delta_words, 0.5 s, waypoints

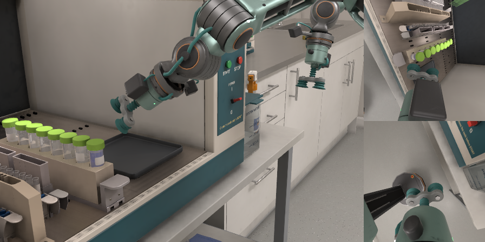R 318 294 1113, -21 93 -31, -70 8 71, 40. L -124 264 814, -77 60 21, -26 -60 76, 40. Camera 447, -1 32 95, 100 2 0

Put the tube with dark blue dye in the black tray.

R right 0 L left 21 down 17 away 15 tipnear 17 cw 27 tipright 13
